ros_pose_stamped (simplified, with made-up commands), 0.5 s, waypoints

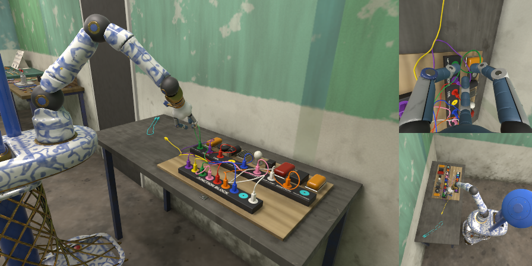R 551 -281 158, 56 16 -82, 78 -42 45, 22, tips 0 -20 146, 17 9 146, -17 9 146. Base. Camera -198 -1112 558, 65 66 -37, 72 -70 1
pose: {position: {x: 0.5513, y: -0.2809, z: 0.1581}, orientation: {x: 0.793, y: 0.528, z: 0.290, w: 0.092}}
gripper: {position: 0.0225}
thumb: {thumb_x: 0.0000, thumb_y: -0.0197, thumb_z: 0.1463}
index: {index_x: 0.0167, index_y: 0.0093, index_z: 0.1464}
middle: {middle_x: -0.0166, middle_y: 0.0092, middle_z: 0.1464}
base: {forward: 0.0000, left: 0.0000, turn_left: 0.000}

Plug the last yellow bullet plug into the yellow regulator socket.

pose: {position: {x: 0.5547, y: -0.1995, z: 0.1653}, orientation: {x: 0.906, y: 0.320, z: 0.264, w: -0.089}}
gripper: {position: 0.0232}
thumb: {thumb_x: 0.0000, thumb_y: -0.0196, thumb_z: 0.1463}
index: {index_x: 0.0169, index_y: 0.0095, index_z: 0.1465}
middle: {middle_x: -0.0163, middle_y: 0.0089, middle_z: 0.1460}
base: {forward: 0.0002, left: -0.0001, turn_left: 0.000}
